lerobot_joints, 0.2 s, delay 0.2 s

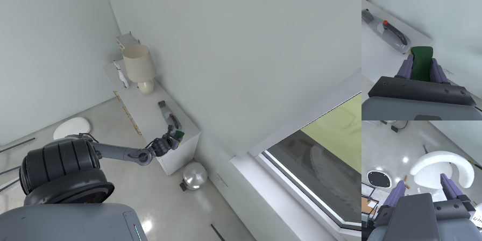R joints 89 66 -121 131 -65 -21 110, 290 -300 306, 0 0 -100, 65 -76 0, 94. L joints -26 45 -26 127 40 -58 -146, 381 346 282, 65 27 -71, 38 -93 0, 45. Torso joints 637. Base. Head 54 57. Camera 200 57 1007, 31 44 -84, 81 -58 0
{"right_j1.pos": 88.7, "right_j2.pos": 66.4, "right_j3.pos": -121.0, "right_j4.pos": 131.4, "right_j5.pos": -64.9, "right_j6.pos": -20.8, "right_j7.pos": 109.8, "right_grip.pos": 100, "left_j1.pos": -25.5, "left_j2.pos": 44.6, "left_j3.pos": -25.8, "left_j4.pos": 126.5, "left_j5.pos": 39.6, "left_j6.pos": -58.4, "left_j7.pos": -146.3, "left_grip.pos": 47, "t1.pos": 637.3, "forward.pos": 0.0, "left.pos": 0.0, "turn_left.pos": 0.0, "pan.pos": 54.3, "tilt.pos": 57.4}

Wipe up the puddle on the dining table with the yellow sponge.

{"right_j1.pos": 88.8, "right_j2.pos": 66.5, "right_j3.pos": -121.0, "right_j4.pos": 131.4, "right_j5.pos": -64.9, "right_j6.pos": -20.8, "right_j7.pos": 109.7, "right_grip.pos": 100, "left_j1.pos": -25.4, "left_j2.pos": 44.6, "left_j3.pos": -25.9, "left_j4.pos": 126.5, "left_j5.pos": 39.8, "left_j6.pos": -58.4, "left_j7.pos": -146.5, "left_grip.pos": 46, "t1.pos": 637.3, "forward.pos": -14.0, "left.pos": -125.3, "turn_left.pos": 0.0, "pan.pos": 54.3, "tilt.pos": 57.4}
